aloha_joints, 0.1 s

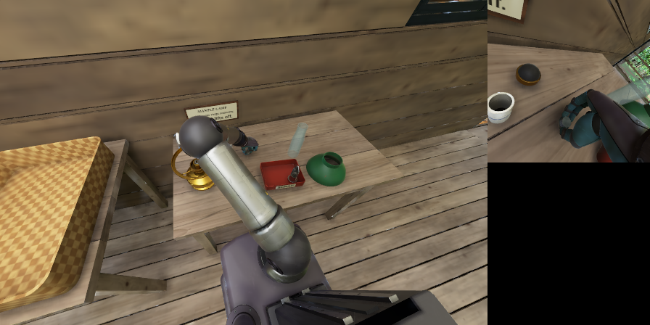R joints -30 55 -40 93 -7 26 77, 607 -75 30, 0 0 -100, 46 -89 0, 16, tips 15 30 124, 24 60 125, 6 61 125, -10 41 61, -21 40 55. Torso joints 591. Base. Head -17 52. Camera 14 132 730, 59 -18 -79, -29 -96 0
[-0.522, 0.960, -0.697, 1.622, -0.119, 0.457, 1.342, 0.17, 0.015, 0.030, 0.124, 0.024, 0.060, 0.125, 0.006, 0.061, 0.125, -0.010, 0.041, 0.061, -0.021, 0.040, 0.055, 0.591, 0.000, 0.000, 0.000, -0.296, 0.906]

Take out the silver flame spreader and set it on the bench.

[-0.522, 0.962, -0.695, 1.621, -0.119, 0.455, 1.341, 0.00, 0.016, 0.036, 0.123, 0.023, 0.058, 0.125, 0.006, 0.058, 0.124, -0.010, 0.041, 0.060, -0.021, 0.040, 0.054, 0.591, 0.000, 0.000, 0.000, -0.295, 0.905]
